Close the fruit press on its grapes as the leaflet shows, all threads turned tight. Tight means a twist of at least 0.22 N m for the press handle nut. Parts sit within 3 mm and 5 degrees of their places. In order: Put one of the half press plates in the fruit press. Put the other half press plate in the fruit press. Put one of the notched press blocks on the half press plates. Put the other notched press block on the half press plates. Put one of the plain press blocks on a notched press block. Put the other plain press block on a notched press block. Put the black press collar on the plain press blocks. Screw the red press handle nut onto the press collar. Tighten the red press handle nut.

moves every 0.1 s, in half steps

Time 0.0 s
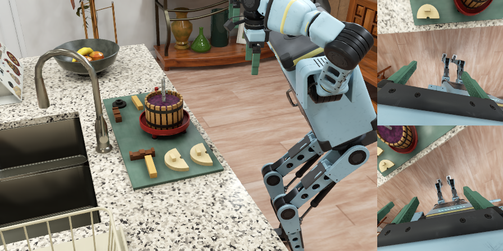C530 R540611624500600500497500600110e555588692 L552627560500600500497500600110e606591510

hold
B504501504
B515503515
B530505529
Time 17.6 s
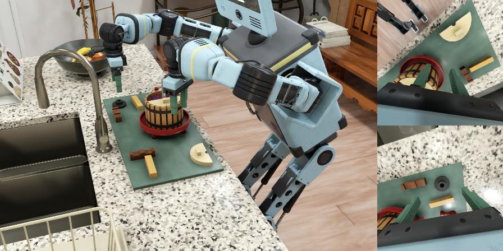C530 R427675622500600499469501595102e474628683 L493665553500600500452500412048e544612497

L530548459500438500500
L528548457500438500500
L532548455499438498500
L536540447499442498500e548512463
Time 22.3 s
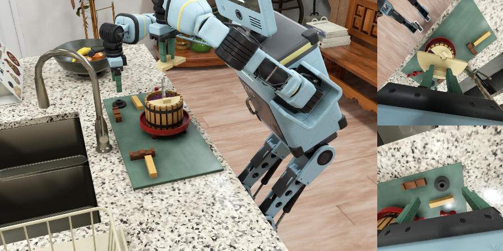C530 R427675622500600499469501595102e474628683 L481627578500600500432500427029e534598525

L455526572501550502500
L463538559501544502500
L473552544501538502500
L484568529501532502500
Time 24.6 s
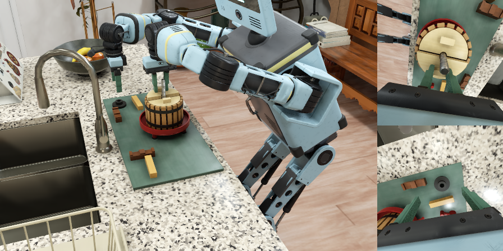C530 R427675622500600499469501595102e474628683 L475661587500600500406500467029e522616526

L502506499
L500508500
L498512501
L500512500
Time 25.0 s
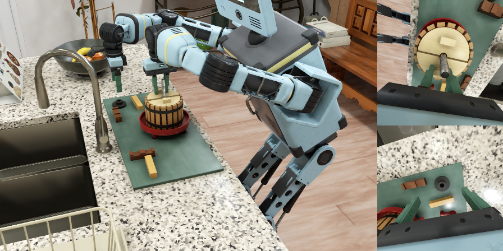C530 R427675622500600499469501595102e474628683 L475663587500600500406500467029e522617526

L500510500
hold
hold
hold
L500500500500502500511
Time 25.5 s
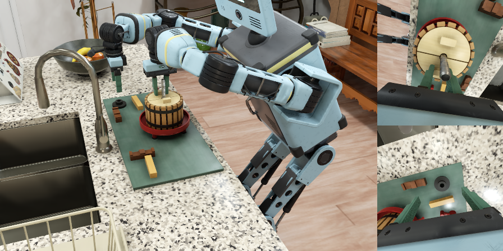C530 R427675622500600499469501595102e474628683 L475664587500600500406500467029e522617526

hold
hold
hold
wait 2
R500502483 L500486500
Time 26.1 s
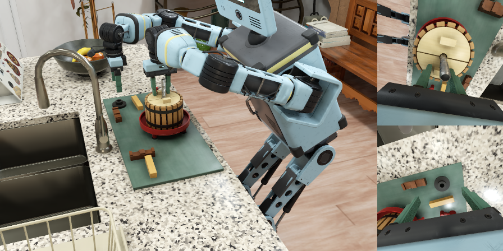C530 R427675622500600499469501595102e474628683 L475664587500600500405500467040e522617526

R502506462 L500468500
R504510430 L500438497
R505514410 L498418494
R506520412 L499414488
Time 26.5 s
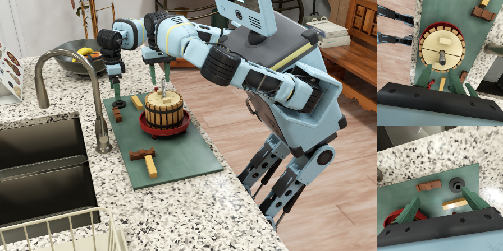C530 R428677606500600499469501595102e473629671 L475650586500600500405500467040e524612528

R504528430 L499422478500502500500
R501534460 L497444455
R500536483 L496468429500502500540
R499524496 L495494400500502500540e526504437
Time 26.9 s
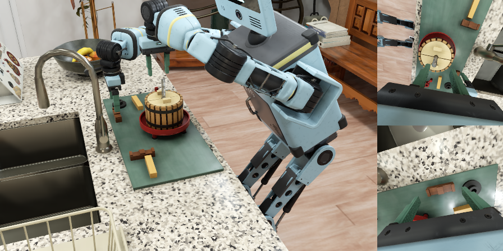C530 R428684599500600499469501595102e473632661 L474639574500600500405500469056e527608525

R500508497 L495514380500502500540e531512423
L495534373500502500539
L497550379
L495564390500502500500
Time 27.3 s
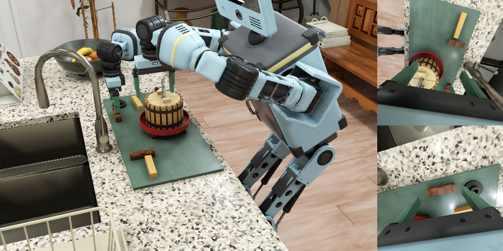C530 R428685599500600499469501595102e472633661 L473646551500600500405500470102e533613508

L495578397
L497592411
L497598421
L497584428497502500500e520540463
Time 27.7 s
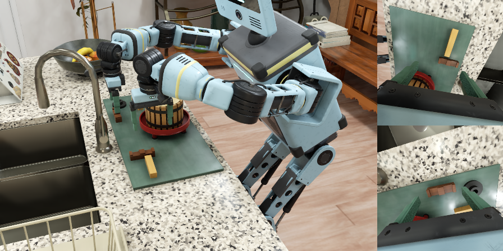C530 R428685599500600499469501595102e472633661 L472667529500600501404501471102e539625495

L498562435e518522474
L498534452e514516482
L500516466e511512487
R500500500 L499504481
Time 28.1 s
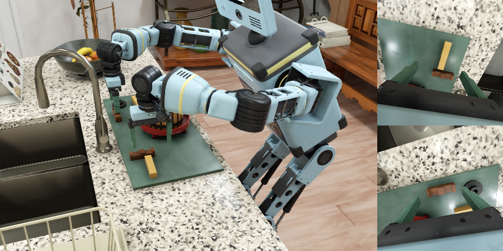C530 R428684599500600499469501595102e472633662 L471674519500600500404500472102e542629491

hold
hold
hold
hold
R501512502
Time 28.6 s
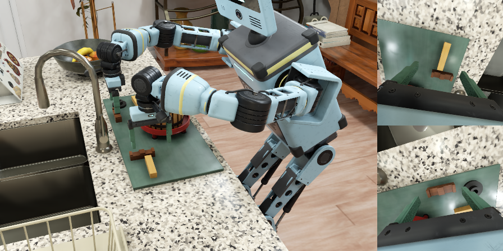C530 R428685599500600499469501595102e472633661 L471674519500600500404500472102e542629490

R504524505
R504540505
R501544502500502500500
R500540500
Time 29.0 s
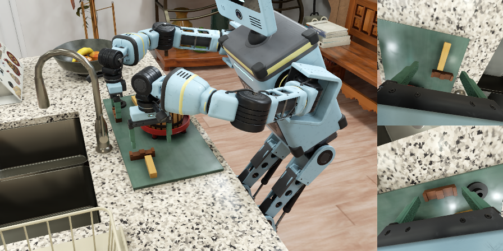C530 R428692600500600499469500595102e472636663 L471674519500600500404500472102e542629490

R499526498
R500514500
hold
hold
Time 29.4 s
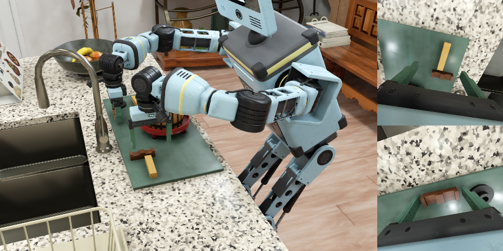C530 R428696599500600499470501595102e471638663 L471674519500600500404500472102e542629490

R500500500500500500470
hold
hold
hold
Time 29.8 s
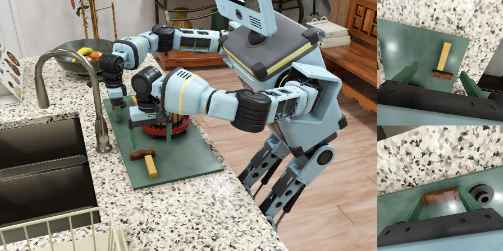C530 R428696600500600499470501595083e471638663 L471674519500600500404500472102e542629490

hold
hold
R500484500
R502466499
R506444495
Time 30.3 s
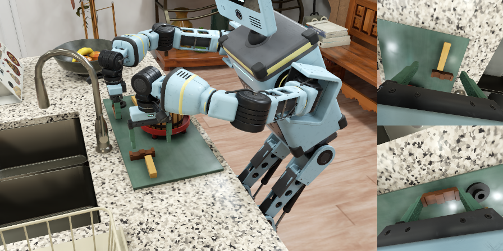C530 R428693600500600499470501595083e472637663 L471674519500600500404500472102e542629490

R516426491e508456494 Le500500500
R534406483
R553396471500498500500
R570396460
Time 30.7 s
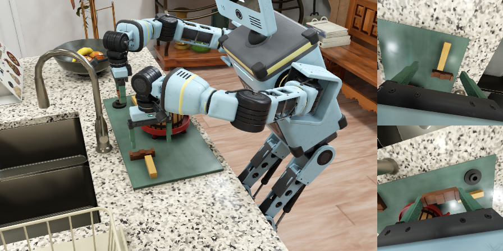C530 R437671594500600499469501595083e474626662 L471674519500600500404500472102e542629490

R581404452502498499500
R591418445502496499500
R597436440
R593468445e521470468
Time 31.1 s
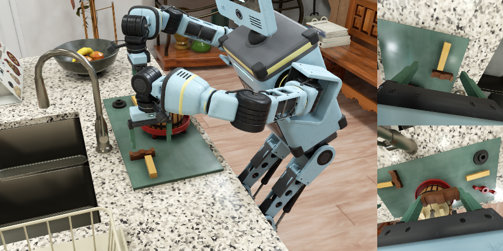C530 R457655582500600500467500594083e479616655 L471674519500600500404500472102e542629491

R582496453
R557514473499498498500
R533518488
R516514498
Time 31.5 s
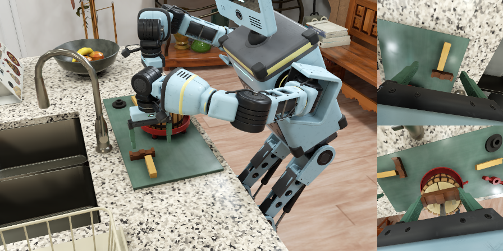C530 R468657577500600499466501594083e480615651 L471674519500600500404500472102e542629490

R506506498500500500500
hold
R500500500
hold
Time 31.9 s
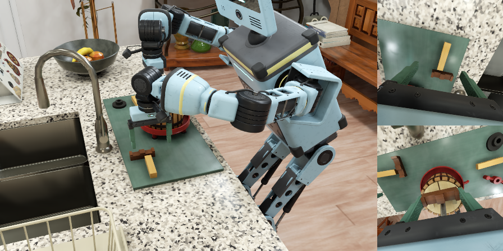C530 R468658577500600500466500594083e480615651 L471674519500600500404500472102e542629490

hold
hold
R500506500
R503514500500502500500
R503520500
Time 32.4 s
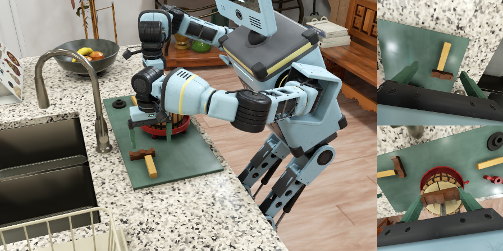C530 R469659577500600499467501594083e480615652 L471674519500600500404500472102e542629490

R503520500
R504520502
R504516502
R503512500
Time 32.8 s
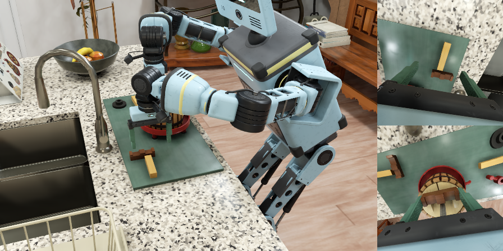C530 R469663577500600499467500594083e479617653 L471674519500600500404500472102e542629490

R503508500
R503506500
R500502500
hold
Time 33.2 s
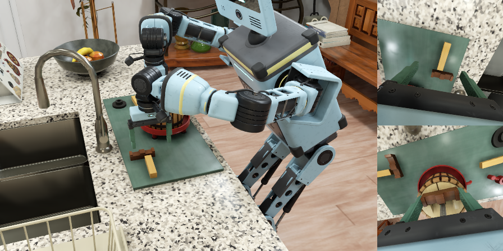C530 R470664577500600499467501594083e478618653 L471674519500600500404500472102e542629490

hold
R500500500500500500511
hold
hold
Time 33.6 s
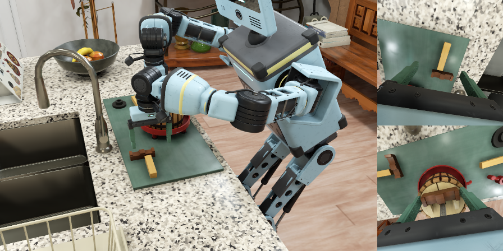C530 R470664577500600499467501594094e478618653 L471674519500600500404500472102e542629490

hold
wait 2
R500486500
R500470500
R501462502500506500500
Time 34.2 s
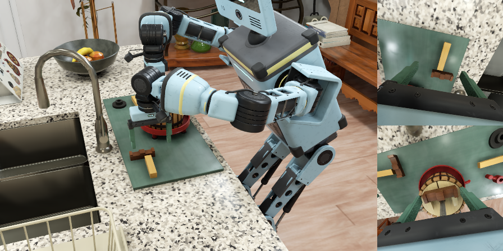C530 R470660577500600499468501595094e479617653 L471674519500600500404500472102e542629490

R501466502500514500500 L498500501
R498474504500532500500e510478500 L493502510
R493486510500550500500e507480510 L484508522
R485500528500562500500e500486527 L470512541
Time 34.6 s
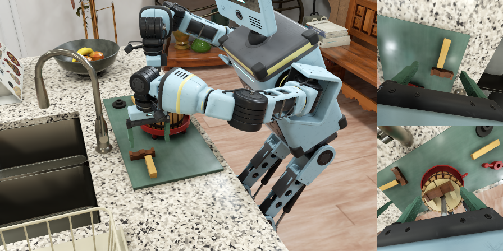C530 R469656579500600499496501600094e481612653 L469675522500600500404500472102e540629492

R476510545500568500500 L460516554
R468518558500568500500 L466526549
R466520562500564500500 L477532534
R465524565500562500500 L489534515501498502500
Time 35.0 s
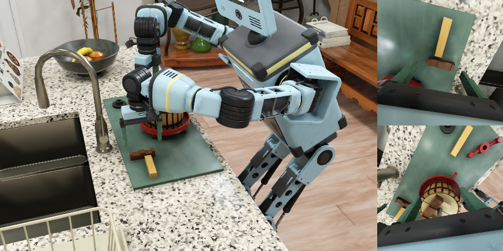C530 R463659590500600500539500592094e479612664 L462679531500600500404500472102e533632499

R465526567500562500460 L496530505
R461530572500562500460e497504564 L498518501
R459536574500558500460
R461548572500554500466
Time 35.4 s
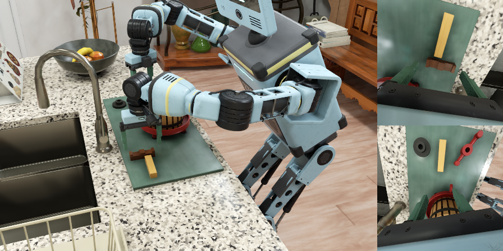C530 R454667607500600499579501562052e478614678 L462684532500600500404500471102e532634499

R461560570500548500500
R466566559501536502500
R476566545501524502500
R486556525500512500500e497520520
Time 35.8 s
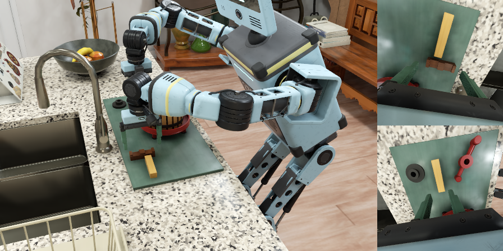C530 R448681619499600500591500540040e477620689 L462684532500600500404500471102e532634499

R494538512500506500500
R498520504
hold
hold
hold
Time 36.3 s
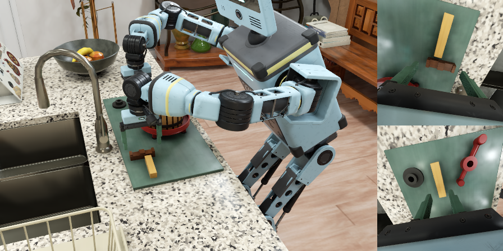C530 R448685619499600500592501539040e477622690 L462683532500600500404500471102e532634499

L497512500500502500500
L494524499
L497536500
L497540500
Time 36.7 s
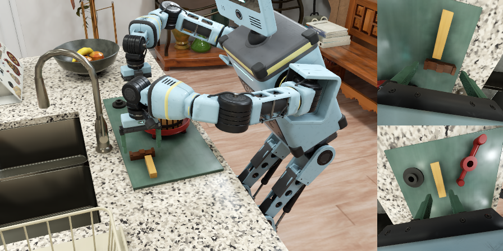C530 R448685619499600500592501539040e477622690 L461688532500600500404500472102e532636499

L500538500
L500526500
L500512500
hold
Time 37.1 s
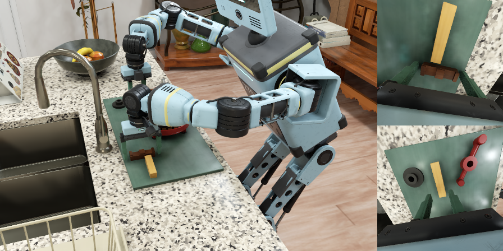C530 R448685619499600500592501539040e477622690 L461694532500600500404500472102e531639499

hold
L500500500500500500470
hold
hold
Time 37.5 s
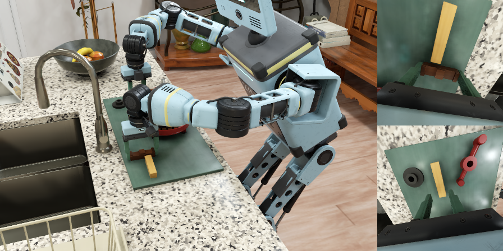C530 R448685619499600500592501539040e477622690 L461694532500600500404500472084e531639499

hold
hold
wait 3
L500486500
L501468502500502500500
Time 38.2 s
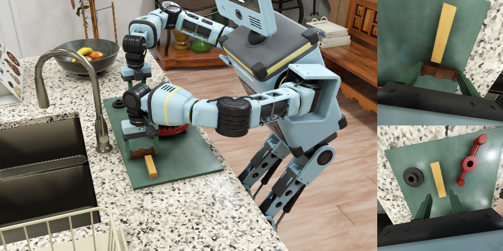C530 R448685619499600500592501539040e477622690 L461692532500600500404500472083e531638499

L504452509500508500500
L510442520500516500500
L517430537500526500500e503458510
L526424550500538500500
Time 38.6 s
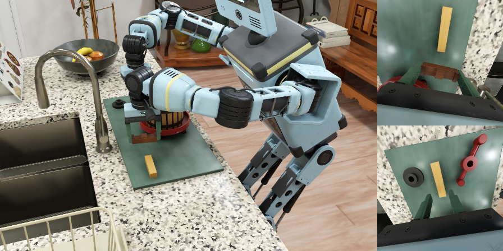C530 R448685619499600500592501539040e477622690 L464679537500600500401500487083e532632500

L537422555500546500500
L547428552500552500500
L558440542500556500500
L565450535502558499500
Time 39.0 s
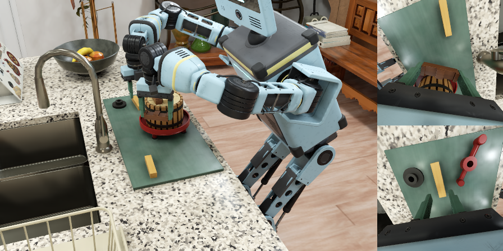C530 R448685619499600500592501539040e477622690 L475664548499600500404499527083e534624500

L568458530502558499500
L571462527502558499500
L571466530502560499500
L565470535500560500500e514482495
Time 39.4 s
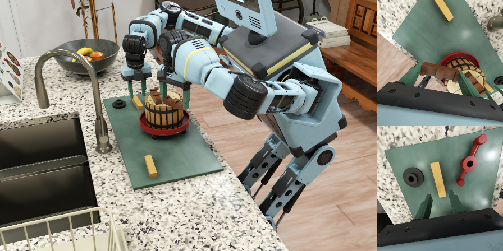C530 R448685619499600500592501539040e477622690 L491657554500600500425500566083e539622496

L548474547500558500500
L529480558502552499500
L501488573502544499500
L476496584500536500500
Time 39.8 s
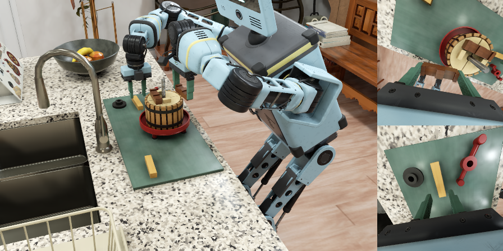C530 R448685619499600500592501539040e477622690 L495653567500600500454500589083e535619502

L459506584500526500500
L455512572500520500500
L462516547500512500500e469502549
L474516526501506502500e484502526
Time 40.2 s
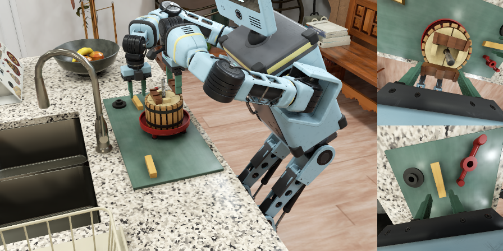C530 R448685620499600500592501539040e477622690 L487655581501600500466501594083e525619516

L487510509
L494504502501502502500
hold
hold
hold
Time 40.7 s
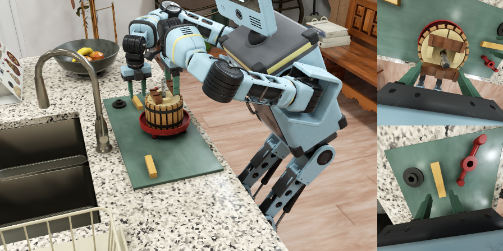C530 R448685619499600500592501539040e477622690 L485656582500600500467500594083e525620517

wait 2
L498508501
L495516504
L495522504
L497522502
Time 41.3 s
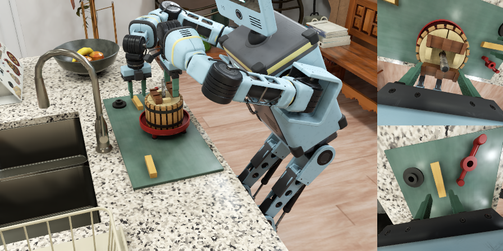C530 R448685619499600500592501539040e477622690 L485659582500600500467500594083e524621517

L497520500
L496516498
L496512498
L499508498
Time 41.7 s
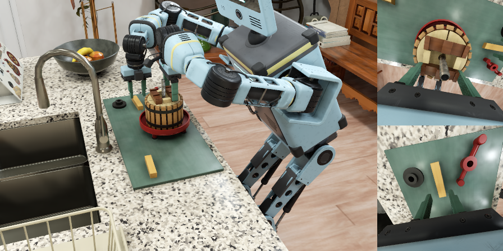C530 R448685619499600500592501539040e477622690 L484663582500600500467500594083e524623517

L500506500
hold
hold
L500500500
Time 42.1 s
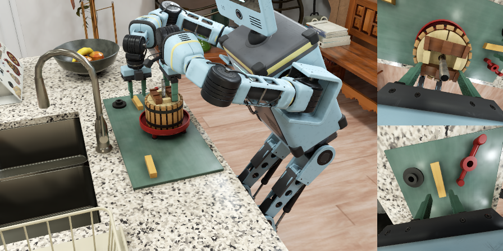C530 R448685619499600500592501539040e477622690 L484663582500600500467500594083e523623517

hold
hold
hold
L500500500500500500511
hold
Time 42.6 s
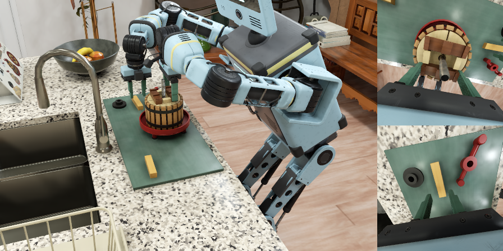C530 R448685619499600500592501539040e477622690 L484663582500600500467500594087e523624517

hold
hold
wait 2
R503512500 L500488500
R504524499 L500474500
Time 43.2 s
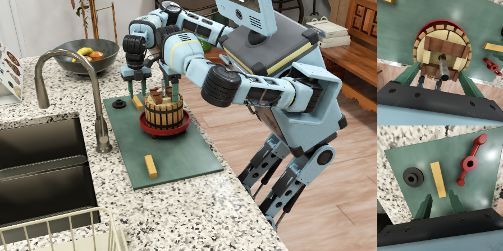C530 R448686619499600500592501539040e477622690 L484662582500600500467500594094e524623517

R503536500 L499458498500498500500
R500542500 L493448493500496500500e510462510
R500538500 L478458479500486500500e516456506
R500524500500500500472 L461476464500474500500e511472502
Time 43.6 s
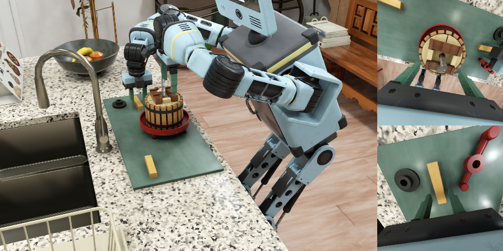C530 R448694619499600500592501539040e476626690 L482653580500600500462500593094e526616518

R500512500 L450492447499462498500
R499504498 L444504437499454498500
L456520433500446500500
L474534430498440501500
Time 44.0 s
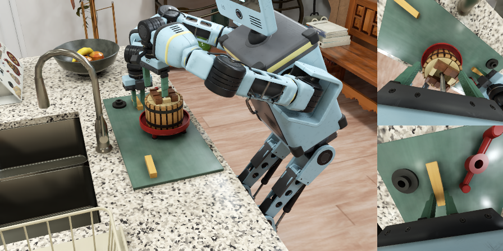C530 R448695619500600500592500539021e475626690 L471653568501600500434500575094e526617516

L489544429498438501500
L498550432500440500460
L508554435500442500460
L510556436500442500460e529516452
